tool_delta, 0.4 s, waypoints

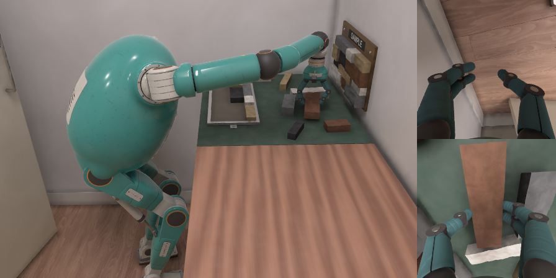R 386 640 1434, 1 100 0, -97 1 24, 50, tips 0 -33 145, 12 34 147, -12 34 147. L -503 1236 1741, -5 100 6, -27 5 -96, 40, tips 0 29 146, 12 -28 147, -12 -28 147. Base. Camera 1484, -2 49 87, 100 3 0

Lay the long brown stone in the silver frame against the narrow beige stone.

R513547451499500496485t500526492i500479495m500479495 L500500500500500500501t500500500i500500500m500500500 B500500500
